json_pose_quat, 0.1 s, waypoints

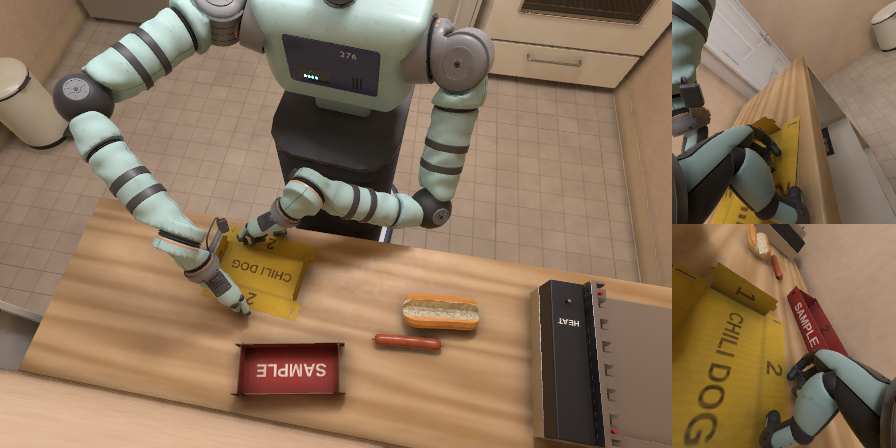R 541 -89 860, -4 -7 -100, 57 82 -8, 29, tips 13 11 90, 13 68 91, 5 37 63. L 399 -79 860, 4 -7 -100, -58 81 -8, 29, tips 13 -11 91, 13 -68 91, 5 -37 62. Camera 704 181 1703, -41 -12 -90, -27 96 -1
{"right": {"position": [0.541, -0.089, 0.860], "rotation": [0.010, -0.298, -0.954, 0.038], "gripper": 0.029, "thumb": [0.013, 0.011, 0.090], "index": [0.013, 0.068, 0.091], "middle": [0.005, 0.037, 0.063]}, "left": {"position": [0.399, -0.079, 0.860], "rotation": [0.011, -0.304, 0.952, -0.038], "gripper": 0.029, "thumb": [0.013, -0.011, 0.091], "index": [0.013, -0.068, 0.091], "middle": [0.005, -0.037, 0.062]}}

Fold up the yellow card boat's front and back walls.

{"right": {"position": [0.536, -0.089, 0.861], "rotation": [0.012, -0.297, -0.954, 0.031], "gripper": 0.028, "thumb": [0.014, 0.011, 0.090], "index": [0.014, 0.068, 0.091]}, "left": {"position": [0.405, -0.078, 0.860], "rotation": [0.010, -0.304, 0.952, -0.032], "gripper": 0.030, "index": [0.014, -0.067, 0.091]}}
